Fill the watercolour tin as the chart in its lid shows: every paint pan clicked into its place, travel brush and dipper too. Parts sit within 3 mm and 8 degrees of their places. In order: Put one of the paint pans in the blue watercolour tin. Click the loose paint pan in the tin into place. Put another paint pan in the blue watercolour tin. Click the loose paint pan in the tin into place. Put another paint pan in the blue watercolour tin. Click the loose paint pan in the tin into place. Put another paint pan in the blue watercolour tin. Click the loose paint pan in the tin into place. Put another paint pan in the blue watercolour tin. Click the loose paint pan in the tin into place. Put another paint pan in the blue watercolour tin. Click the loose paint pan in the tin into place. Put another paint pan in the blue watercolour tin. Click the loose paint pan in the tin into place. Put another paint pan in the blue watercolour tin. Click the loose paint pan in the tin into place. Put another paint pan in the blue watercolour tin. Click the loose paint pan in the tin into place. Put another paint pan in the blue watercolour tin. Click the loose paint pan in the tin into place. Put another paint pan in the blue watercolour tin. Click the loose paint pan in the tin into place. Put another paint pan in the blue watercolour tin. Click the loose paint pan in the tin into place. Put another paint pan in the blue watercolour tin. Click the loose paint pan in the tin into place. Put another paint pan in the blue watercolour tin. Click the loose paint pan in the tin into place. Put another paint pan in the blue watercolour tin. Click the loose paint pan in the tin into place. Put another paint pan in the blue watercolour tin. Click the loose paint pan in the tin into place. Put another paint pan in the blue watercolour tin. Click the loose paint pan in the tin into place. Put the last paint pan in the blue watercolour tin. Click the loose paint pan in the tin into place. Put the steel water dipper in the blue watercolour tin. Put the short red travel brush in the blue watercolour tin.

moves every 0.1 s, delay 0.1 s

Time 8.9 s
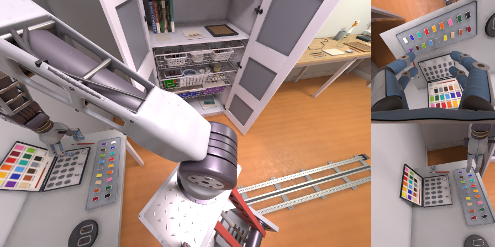C553 R366636318500600500493500400070t518457647i518543646m482543646r482457646e433509301 E447553

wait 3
R500500500
hold
hold
Re500499501
hold
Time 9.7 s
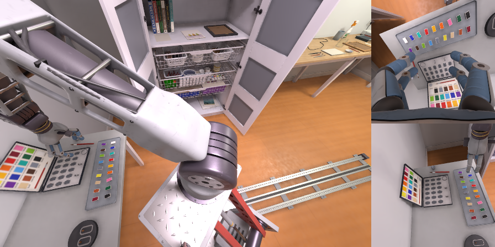C553 R366636318500600500493500400070t518457647i518543646m482543646r482457646e433509301 E447553

R500500500e500498502
hold
R500500500e500499502
Re501499502
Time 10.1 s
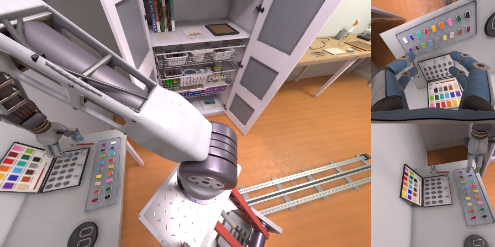C552 R367634318500600500493500400070t518457647i518543646m482543646r482457646e434505301 E447553

Re500499503
Re501500502
Re502500502
Re502503503
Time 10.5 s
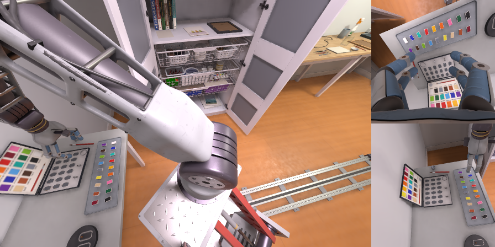C552 R369625315500600500493500400070t518457647i518543646m482543646r482457646e436498299 E447553

Re503503503
Re505503502
Re505504502
Re505506502
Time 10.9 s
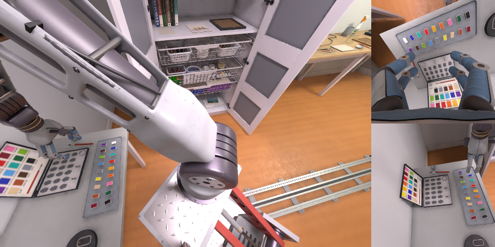C553 R375620312500600500493500400070t518457647i518543646m482543646r482457646e444494298 E447553

Re506506502
Re507507502
Re507508502
Re507509502
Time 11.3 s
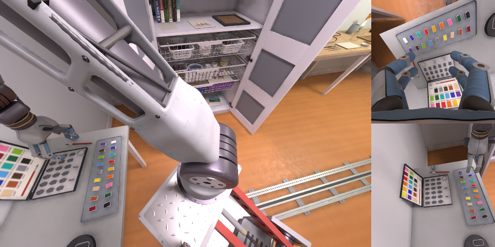C553 R377609307500600500493500400070t518457647i518543646m482543646r482457646e449485294 E447553

Re508509502
Re508510502
Re508511502
Re508512501
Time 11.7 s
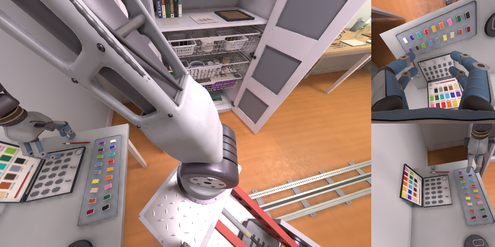C552 R383602304500600500494500400070t518457647i518543646m482543646r482457646e458483291 E447553

Re509512501
Re509513501
Re509514501
Re509515501
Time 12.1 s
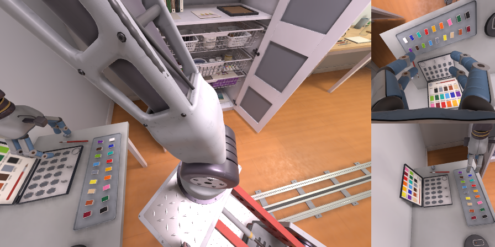C553 R393594302500600500494500400070t518457647i518543646m482543646r482457646e472479290 E447553

Re509515501
Re509515501
Re508516501
Re508516501
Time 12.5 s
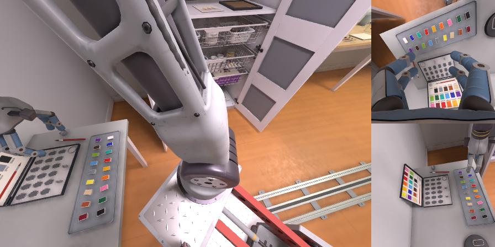C552 R390583299500600500494500400070t518457647i518543646m482543646r482457646e473475288 E447553

Re508517501
Re508517501
Re506516501
Re505513501
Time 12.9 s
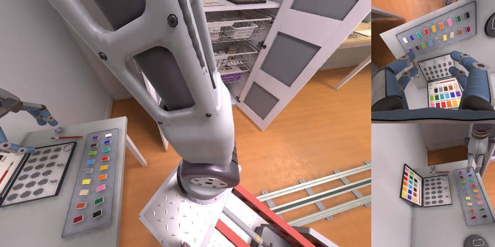C553 R392575295500600500494500400070t518457647i518543646m482543646r482457646e478473283 E447553

R500501500e504511501
Re503510501
Re502508500
Re502507500
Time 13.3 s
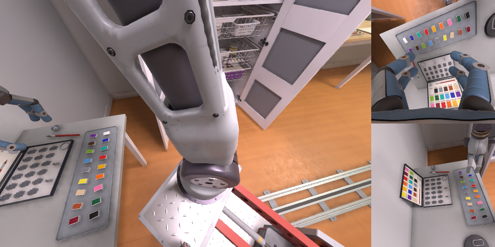C554 R393570292500600500494500400070t518457647i518543646m482543646r482457646e481472282 E447553

hold
Re501504500
hold
hold
